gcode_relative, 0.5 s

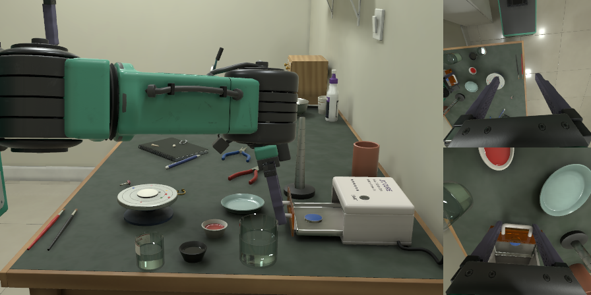R 490 -462 36, 0 -22 -97, 100 0 0, 66. L 388 -46 330, 0 0 -100, 0 100 0, 80. Camera -402 -406 427, 96 6 -29, 6 -100 -1

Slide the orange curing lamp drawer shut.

T1 G91 G1 X0.2 Y-38.9 Z-3.4 A0.0 B0.0 C0.0 S56.2
T2 G91 G1 X-0.4 Y0.3 Z0.1
